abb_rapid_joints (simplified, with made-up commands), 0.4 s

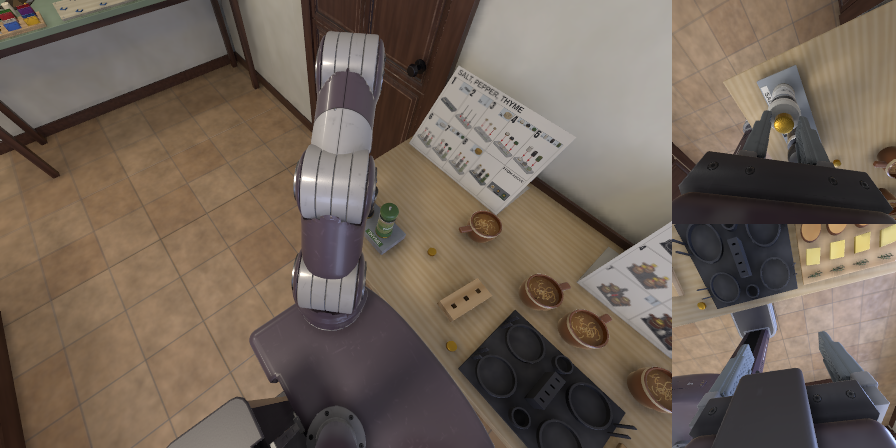R joints 38 -13 19 130 -1 44 -38, 240 -332 1174, 0 -1 -100, 0 -100 1, 94. L joints 48 28 29 84 0 39 -168, 347 502 1040, 0 0 -100, 86 -51 0, 36. Torso joints 833. Base. Head 55 60. Camera -21 56 1692, 29 41 -87, 82 -57 0
T_ROB_R: MoveAbsJ [38.3,-13.4,19.0,129.7,-0.6,44.3,-38.0], v10, fine, tool0;
T_ROB_R: g_MoveTo 94.0;
T_ROB_L: MoveAbsJ [47.6,27.8,29.4,83.9,0.0,38.7,-168.2], v10, fine, tool0;
T_ROB_L: g_MoveTo 36.0;
Set_torso [832.5];
Set_base [0.0,0.0,0.0];
Set_head [55.1,60.0];

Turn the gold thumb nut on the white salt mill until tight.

T_ROB_L: MoveAbsJ [47.6,27.8,29.4,83.8,-0.1,38.8,-138.9], v10, fine, tool0;
Set_base [0.1,-0.1,0.0];
Set_head [54.9,59.9];
